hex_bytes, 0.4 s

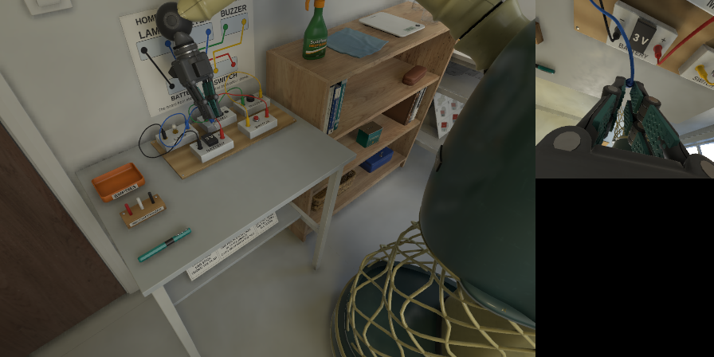R -156 484 729, 32 88 -35, 71 2 70, 10. Base. Camera 647, 0 72 70, 100 0 0

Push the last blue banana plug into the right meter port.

9BEB126C779FC976B2FFF800800800
